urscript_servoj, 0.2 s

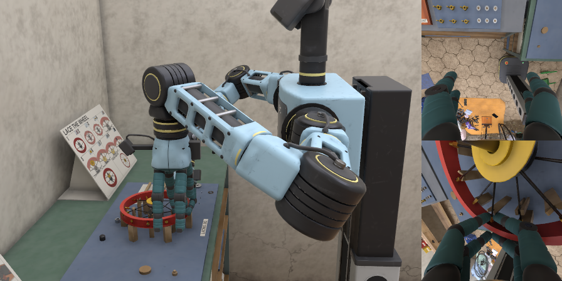R joints 94 62 -122 116 -75 38 -34, 396 -135 89, 2 54 -84, -28 -81 -52, 2, tips 19 -9 130, 19 10 130, -19 7 129, -19 -7 129. L joints 97 88 -70 127 -72 111 -47, 331 340 334, 0 0 -100, 0 -100 0, 112, tips 19 66 131, 19 -66 131, -19 -66 131, -19 66 131. Torso joints 753. Base. Camera 202 1058 683, 8 -95 -30, -100 -8 -2
servoj([1.6379, 1.0761, -2.1367, 2.0333, -1.3080, 0.6556, -0.6017]) # right
rq_move(250) # right
set_thumb([0.019, -0.009, 0.130]) # right
set_index([0.019, 0.010, 0.130]) # right
set_middle([-0.019, 0.007, 0.129]) # right
set_ring([-0.019, -0.007, 0.129]) # right
servoj([1.7006, 1.5350, -1.2205, 2.2192, -1.2633, 1.9457, -0.8275]) # left
rq_move(0) # left
set_thumb([0.019, 0.066, 0.131]) # left
set_index([0.019, -0.066, 0.131]) # left
set_middle([-0.019, -0.066, 0.131]) # left
set_ring([-0.019, 0.066, 0.131]) # left
set_torso([0.753])
set_base([0.000, 0.000, 0.0000])

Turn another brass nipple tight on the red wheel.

servoj([1.7322, 0.9284, -2.1569, 1.9955, -1.3468, 0.8280, -0.3124]) # right
set_thumb([0.019, -0.010, 0.129]) # right
set_index([0.019, 0.009, 0.130]) # right
set_ring([-0.019, -0.008, 0.129]) # right
servoj([1.6998, 1.5355, -1.2212, 2.2178, -1.2644, 1.9450, -0.8296]) # left
